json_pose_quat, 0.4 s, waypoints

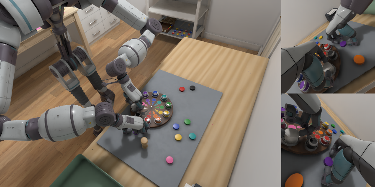R 606 -175 13, 1 0 -100, 82 57 1, 27, tips 24 25 133, 25 91 135, 8 54 93. L 518 -59 46, 0 -1 -100, -100 8 0, 16, tips 24 -33 133, 26 -83 134, 9 -56 79. Base. Camera 930 -486 846, -42 50 -76, 82 56 -8
{"right": {"position": [0.606, -0.175, 0.013], "rotation": [0.002, 0.462, 0.887, 0.003], "gripper": 0.027, "thumb": [0.024, 0.025, 0.133], "index": [0.025, 0.091, 0.135], "middle": [0.008, 0.054, 0.093]}, "left": {"position": [0.518, -0.059, 0.046], "rotation": [0.001, 0.678, -0.735, 0.003], "gripper": 0.016, "thumb": [0.024, -0.033, 0.133], "index": [0.026, -0.083, 0.134], "middle": [0.009, -0.056, 0.079]}, "base": [0.000, 0.000, 0.000]}

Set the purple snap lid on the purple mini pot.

{"right": {"position": [0.607, -0.176, 0.008], "gripper": 0.021, "thumb": [0.024, 0.030, 0.133], "index": [0.026, 0.086, 0.135]}, "left": {"rotation": [0.001, 0.678, -0.735, 0.002], "gripper": 0.015, "thumb": [0.024, -0.032, 0.133], "index": [0.026, -0.082, 0.134]}}
